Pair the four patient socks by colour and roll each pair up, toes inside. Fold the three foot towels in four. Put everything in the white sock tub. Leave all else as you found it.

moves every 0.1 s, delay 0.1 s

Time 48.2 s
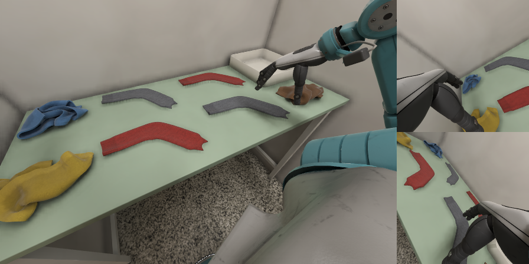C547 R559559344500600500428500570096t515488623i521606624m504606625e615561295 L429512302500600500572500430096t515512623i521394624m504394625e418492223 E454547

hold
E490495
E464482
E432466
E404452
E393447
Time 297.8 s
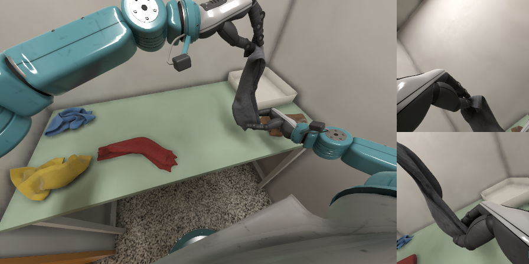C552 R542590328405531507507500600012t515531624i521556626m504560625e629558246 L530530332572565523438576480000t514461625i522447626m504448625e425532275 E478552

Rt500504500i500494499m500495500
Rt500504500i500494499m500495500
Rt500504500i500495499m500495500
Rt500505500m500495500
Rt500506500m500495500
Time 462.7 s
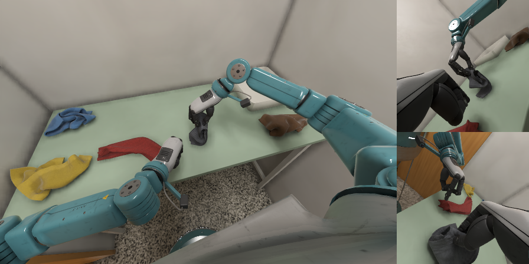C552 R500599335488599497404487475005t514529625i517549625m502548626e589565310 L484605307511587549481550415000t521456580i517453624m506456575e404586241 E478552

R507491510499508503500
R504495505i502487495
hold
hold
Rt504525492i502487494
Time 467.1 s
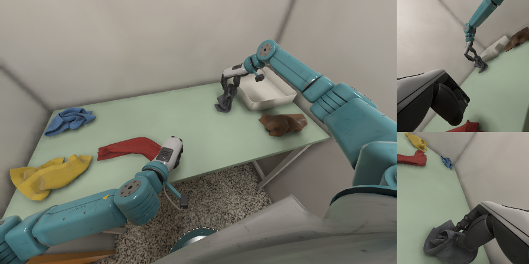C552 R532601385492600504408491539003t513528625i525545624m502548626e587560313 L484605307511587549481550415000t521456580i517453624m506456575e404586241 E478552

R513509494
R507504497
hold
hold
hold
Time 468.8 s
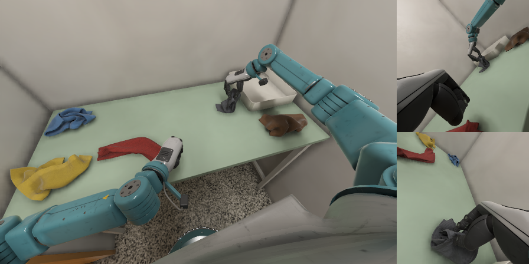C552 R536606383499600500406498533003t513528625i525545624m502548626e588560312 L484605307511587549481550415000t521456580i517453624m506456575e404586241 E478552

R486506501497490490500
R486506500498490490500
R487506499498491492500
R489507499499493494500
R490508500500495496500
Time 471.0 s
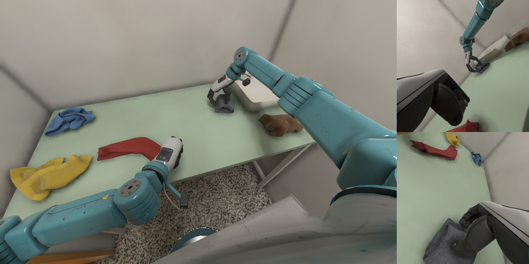C552 R525615383516599498402516511043t515518624i521576625m504576625e567559319 L484605307511587549481550415000t521456580i517453624m506456575e404586241 E478552

R498500500500500501500
hold
R499500500
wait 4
R500496500500500501500
R500491500500500502500
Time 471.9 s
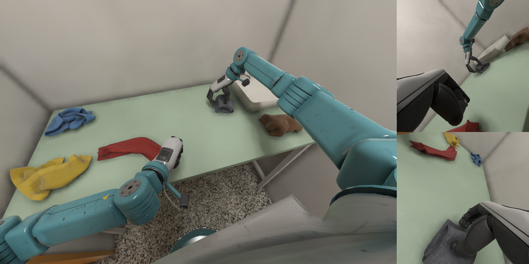C552 R524615383515599498402515511042t515518624i521575625m504575625e567559319 L484605307511587549481550415000t521456580i517453624m506456575e404586241 E478552

R501484500501500503500
R501480500501500503500
R501479498500501503500e513492500
R499479496500502504500
R498479491501504505500
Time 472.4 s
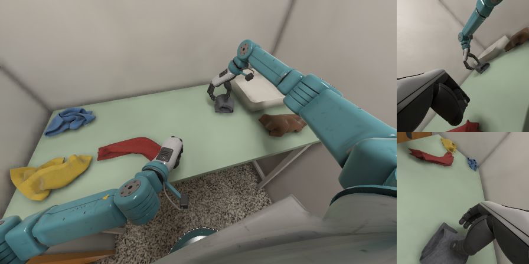C552 R524607383510599499401510511042t515518624i521575625m504575625e571557319 L484605307511587549481550415000t521456580i517453624m506456575e404586241 E478552

R497481485501505505500
R496484480501506505500
R495487479500507504500
R496491482500506503500
R497494487500504503500
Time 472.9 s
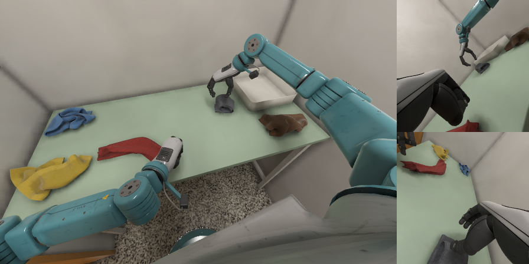C552 R522597375502600500402502521042t515518624i521575625m504575625e585557315 L484605307511587549481550415000t521456580i517453624m506456575e404586241 E478552

R498498492
hold
hold
hold
R496499497500501500500t500495500i500506500m500506500 L497499500
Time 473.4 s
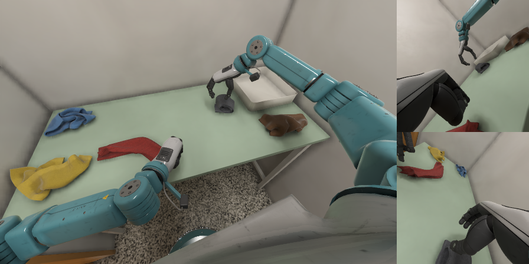C552 R521596371500600500403500524042t515518624i521575625m504575625e589558312 L484605307511587549481550415000t521456580i517453624m506456575e404586241 E478552

R490498493500502500500t500489500i500512500m500511500 L494497499500501500500
R484497487500502500500t500486500i500514500m500514500 L489495499500502500500
R478496483500503500500 L486495498500503500500
R474496480500503500500 L483495497500503500500
R472497478500504500500m500501500 L481494497500503500500
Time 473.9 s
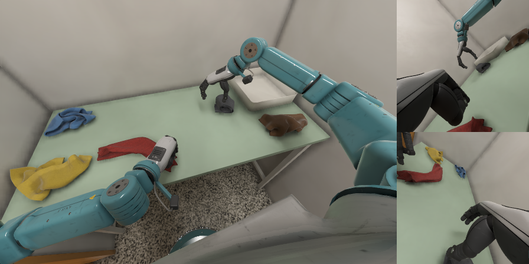C552 R514594365500600500404500528070t515504624i521590625m504590625e589558312 L479603306512587548478550416000t521456580i517453624m506456575e399584239 E478552

R471498477499504500500 L479494497500503500500
R471498476499504500500 L479495497500504500500
R471498477500503500500e490500504 L479496497500504500500e478482485
R471499477500503500500 L478496497500504500500e479481485
R472499477500504500500 L478498497500503500500e480482482
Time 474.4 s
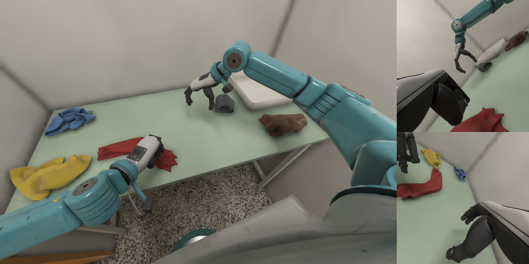C552 R499593353500600500406500534072t515503624i521590625m504590625e585560314 L468600305515587548473550418000t521456580i517453624m506456575e388576232 E478552

R472500477500504500500 L477499497500504500500e482483480
R471500477500503500500 L476499496500504500500e482483478
R470503476500503500500 L475500496500504500500e483482477
R470504475500504501500 L473501496500504500500
R470506474500504500500 L471502495500504500500
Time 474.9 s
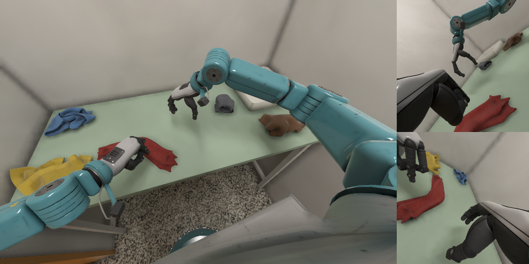C552 R484594341500600500409500541072t515503624i521590625m504590625e576562316 L456600302519587547467550420000t521456580i517453624m506456575e379567221 E478552

R469509474500504500500 L470502495500505500500
R469511475500503500500 L470502496500505500500
R470513475500503500500 L471503496500505500500
R472514476500503500500 L473504495499504500500
R475515478500503500500 L475503495499504500500
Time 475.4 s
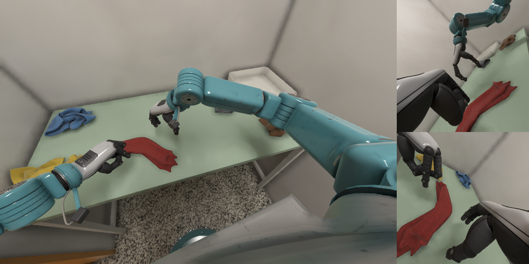C552 R468600327500600500412500547072t515503624i521590625m504590625e562568316 L440601300522586545460550423000t521456580i517453624m506456575e372557208 E478552

R478517481500503500500 L478503496500504500500
R482518483500503500500 L482503497500504500500
R485521485 L486503497500503500500
R489524489500502500500 L489503497500503500500
R492527491 L492503497500503500500
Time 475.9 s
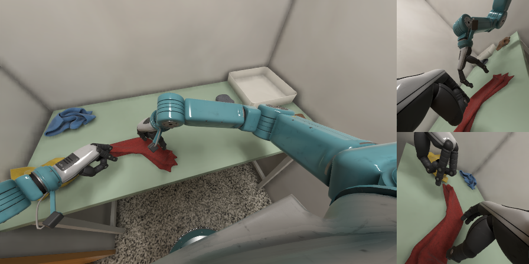C552 R458609318501600500414501551072t515503624i521590625m504590625e551574313 L431603298525587543456550426000t521456580i517453624m506456575e370549203 E478552

R494523494e497509495 L495502499
R497517496 L497502499
R499509499
hold
R500500500 L500500500
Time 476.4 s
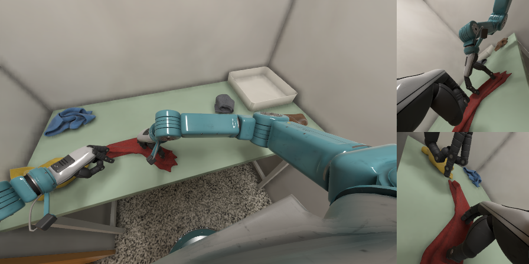C552 R456618315500600500415501552072t515503624i521590625m504590625e549578310 L429603297526586543454550427000t521456580i517453624m506456575e370547202 E478552

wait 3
R500500500
R500501500
hold
R500501500
R500501500
R500502500
hold
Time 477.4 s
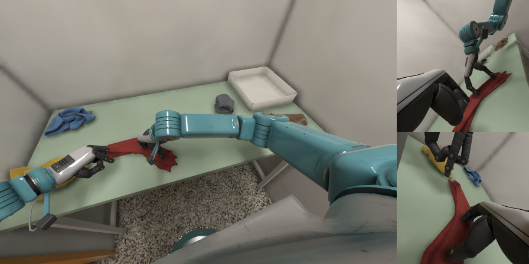C552 R456618315500600500415500552072t515503624i521590625m504590625e549579310 L429603297526587543454550427000t521456580i517453624m506456575e370547202 E478552

R500501500
R500501500
hold
R500501500
hold
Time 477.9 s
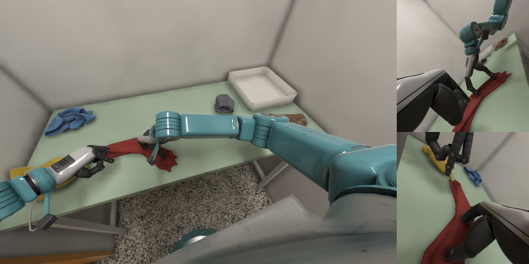C552 R456619315500600500415500552072t515503624i521590625m504590625e549579310 L429603297526587543454550427000t521456580i517453624m506456575e370547202 E478552

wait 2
R500501500
hold
R500501500
R500501500
hold
R500501500
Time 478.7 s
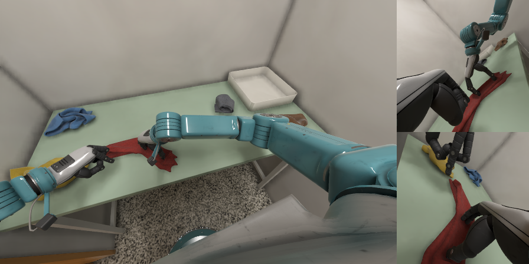C552 R456620315500600500415500552072t515503624i521590625m504590625e549579310 L429603297526587543454550427000t521456580i517453624m506456575e370547202 E478552

R500501500
R500502500
hold
hold
R500501500
R500502500
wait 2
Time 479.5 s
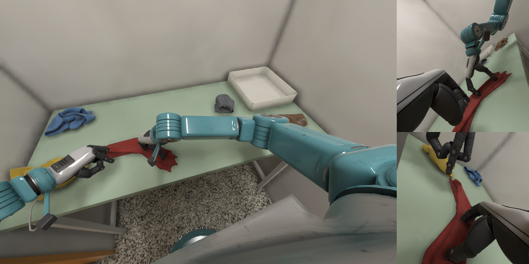C552 R455620315500600500415500552072t515503624i521590625m504590625e549579310 L429603297526587543454550427000t521456580i517453624m506456575e370547202 E478552

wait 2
R504501501t501501500 L503501501
R508501502m500501500 L506501502
R514502503 L511501504
R519502504 L515501505500499500500
R523501505m500500501 L518501505501498499500
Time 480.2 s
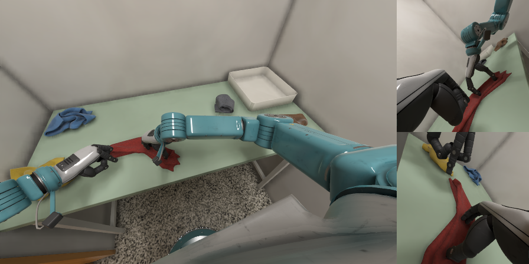C552 R459620316500600500415500552072t516504624i521591625m504591625e552580310 L432604298526587543454550427000t521456580i517453624m506456575e370549204 E478552

R524501506 L519501506501498499500
R525502505t499500500 L520501506501498499500
R525502505m500499500 L521501507
R526502504500501500500 L521501506501498500500
R526502504m500498500 L521501506
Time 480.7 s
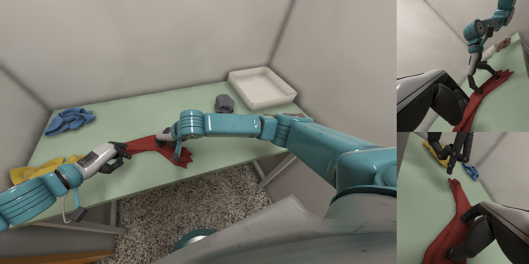C552 R472620319500600500415500552072t515504624i521591625m504591626e564579310 L442604301526586545457552426000t521456580i517453624m506456575e373558208 E478552

R526502504 L521502506500498500500
R526502504 L521502507e508514516
R526502503 L521502507501498499500e509514515
R526502503 L521501506e510514515
R526502504t500499500 L522502506
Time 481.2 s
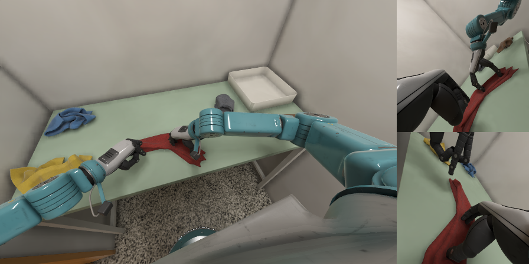C552 R485620321499600501415499553072t515504624i521590625m504591625e578577308 L453605305525585546460553425000t521456580i517453624m506456575e377567216 E478552

R526502503 L522502506500499500500
R527502503e525487495 L522502506501498500500
R528502502 L522501506501498500500
R528502502 L523502506500498500500
R528502501 L523502506500498500500
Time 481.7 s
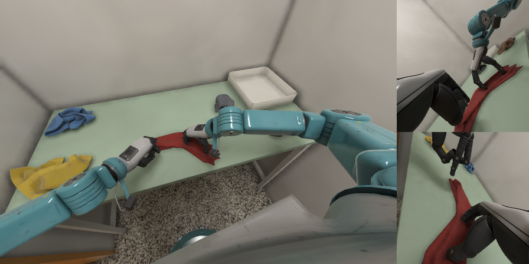C552 R498620322499600501415499552072t515503624i521590625m504590625e591571305 L465606308524585548462553424000t521456580i517453624m506456575e384575224 E478552

R528501501 L524502505
R528502500 L524501504501498500500
R527502500 L524502504
R525502499 L524502504e518511514
R523502498 L524502504e518509515
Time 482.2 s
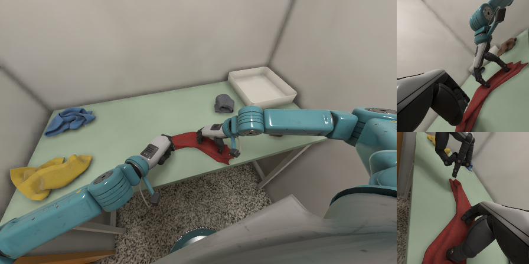C552 R512620323499600501415499553072t515503624i521590625m504590625e603564300 L477607311523584549464554424000t521456580i517453624m506456575e393583231 E478552

R522502498 L524501504e519509513
R521501498 L524502503501499499500e520510511
R519502496 L524502502501500499500e519509510
R517502495 L524502501
R516502495 L524501501501502500500
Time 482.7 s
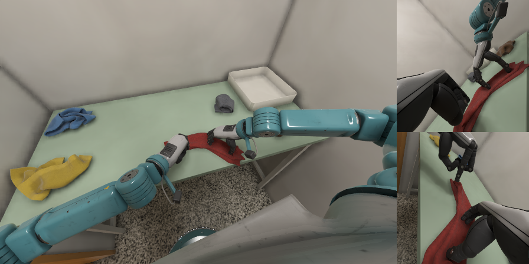C552 R522621321499600501415499552072t515503624i521591625m504590625e612557294 L490608312523584550465555424000t521456580i517453624m506456575e403588238 E478552

R515502495 L523501500
R513501495 L521501499500502500500
R510501495m500499499 L516501499
R506502497 L511501500500501499500
R503502498
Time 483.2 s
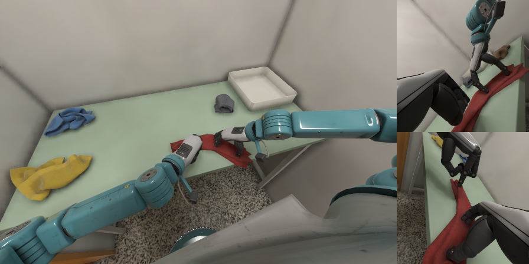C552 R528621319500600500415499553072t515503624i521590625m504590625e617552290 L501608312524583549463555425000t521456580i517453624m506456575e412591242 E478552

L502500500
hold
Rm499500501
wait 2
R502501499
R504501498
R506501496
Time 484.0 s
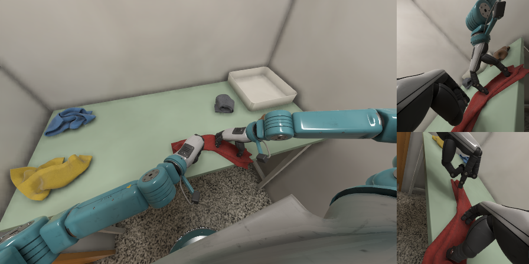C552 R529621319500600500415499552072t515503624i521591625m504590625e617552290 L502608312525583549463556425000t521456580i517453624m506456575e413592242 E478552

R509501495t500500501m501499501
R509502495
R507502496i500499500
R505502497i500498501m500499500
R503502498t500507500i500493500m500497499
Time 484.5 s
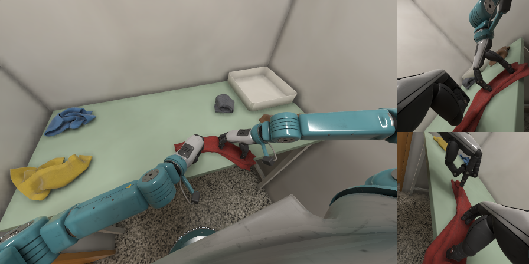C552 R532620317499600501415499552072t515504625i521590625m504591626e620548287 L501608312525583549463556425000t521456580i517453624m506456575e413592242 E478552

Rt501515499i500489500m500494499
Rt501518499i500488499m500494499
Ri500490500m500493500
Rt500507499i500492499m500492500
Rt500504499i500494499m500492500
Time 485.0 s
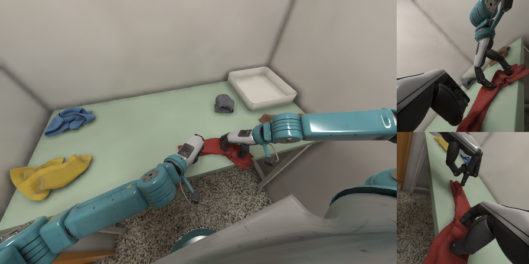C552 R533621316500600500415500553046t516519625i521578625m504583625e620548287 L501608312525583549463556425000t521456580i517453624m506456575e413592242 E478552

Rt500501499m500493500
Ri500498500
Rt500499500e501505497
Rt500499501i500499501
Rt500499501e501509495
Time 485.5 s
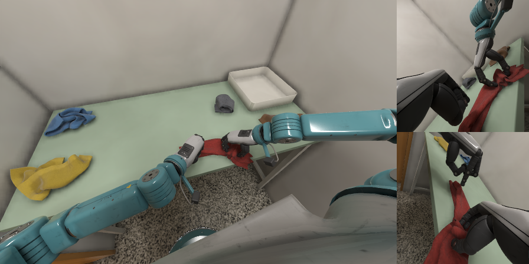C552 R533621316500600500415500553036t516522623i521572624m504574625e620548286 L501608312525583549463556425000t521456580i517453624m506456575e413592242 E478552

Rm500499501e501511494
Rm500498501e501511494
Ri500499500e501510494
Rm500498500e500513493
Re500516491
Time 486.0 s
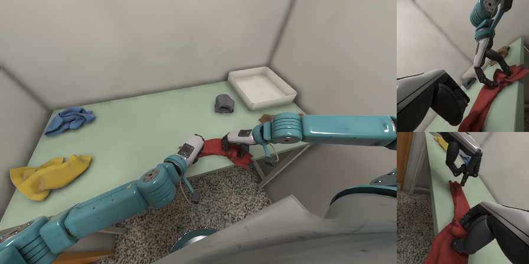C552 R533620316500600500415500553035t516521624i521571625m504572625e621553284 L502608312525583549463555425000t521456580i517453624m506456575e413592242 E478552

R500502500i500499500e500519489
Re499521487
Re498524485
Rm500499500e496528483
Re493532481
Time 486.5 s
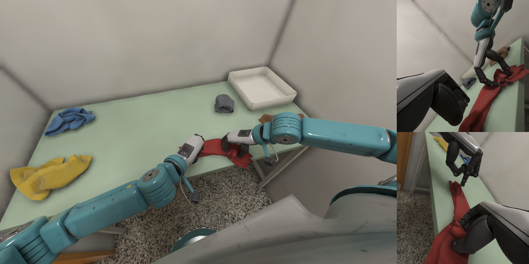C552 R533621316500600500415500553035t515521624i521570625m504571625e621562278 L502608312525583549463556426000t521456580i517453624m506456575e413592242 E478552

Re490535479
Rt500501500e486537477
Re483537477
R500501499500500500500e481534478
R501496498501499501500t500499500i500501500m500501500e489520483
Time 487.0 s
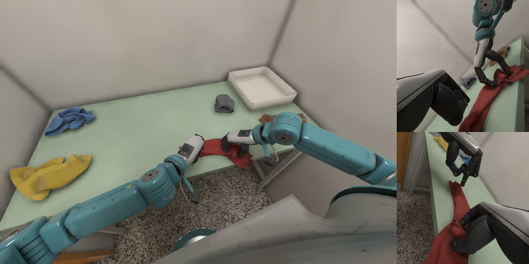C552 R533621316500600500415500553034t515521624i521570625m504571625e615579267 L501608312525583549463556426000t521456580i517453624m506456575e413592242 E478552

R503490496502499503500t500498500i500504500m500503500e500504487
R505483494503500506500t500497500i500505500m500504500
R507479492505500509500i500504500 L500500500
R510484490506500511500m500502500
R513491488507500512500
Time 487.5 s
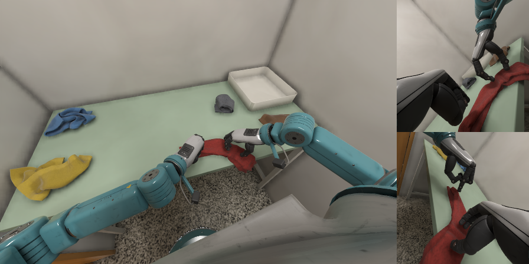C552 R534614314491600505415490552040t515519624i521574625m504574625e616582257 L501608312525583549463555425000t521456580i517453624m506456575e413592242 E478552

R516495488507500512500
R519497488508500512500
R520499489508500512500
R521500489508501512500e496487455
R522501489508501512500e485498456
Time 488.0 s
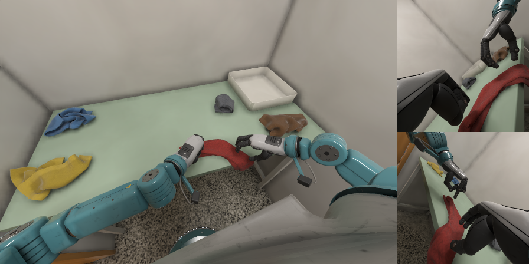C552 R542611308469594517420465548041t515519624i521575625m504575625e619575232 L501608312525583549463556425000t521456580i517453624m506456575e413592242 E478552

R521502489508500513500e476509458
R520506487509499514500e469515462
R520510487509500515500
R519514488509500514500
R515517489508500512500
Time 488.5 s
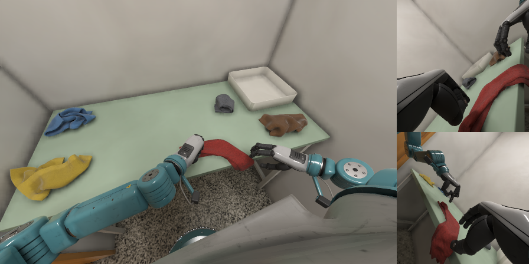C552 R553613303448580531432440542041t515519624i521575625m504575625e606580211 L501608312525583549463556425000t521456580i517453624m506456575e413592242 E478552

R508519494505500508500
R501519499
R497516502501499501500
R496513502
R497507501
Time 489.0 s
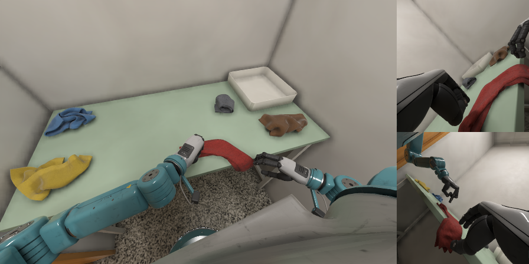C552 R556621300438569537441428536041t515519624i521575625m504575625e596587209 L501608312525583549463555425000t521456580i517453624m506456575e413592242 E478552

R499503500499500499500
hold
R500500500
hold
hold
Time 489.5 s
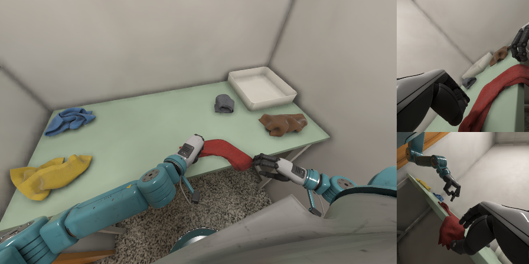C552 R555623301438570537441428536041t515519624i521575625m504575625e596588210 L501608312525583549463556425000t521456580i517453624m506456575e413592242 E478552

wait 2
L505500503
L511501507501500500500
L517503511e516500511
L521505513
L523507515
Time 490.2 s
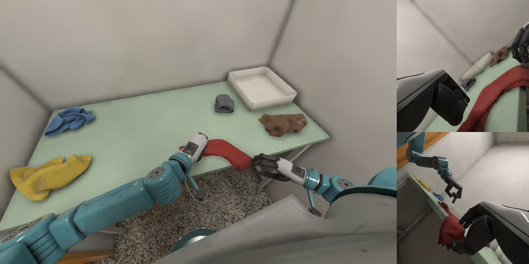C552 R555623301439570537441428536041t515519624i521575625m504575625e596588210 L506609315525583550463556426000t521456580i517453624m506456575e417592244 E478552

L523511514
L520515512
L516518510
L511516507
L507512504
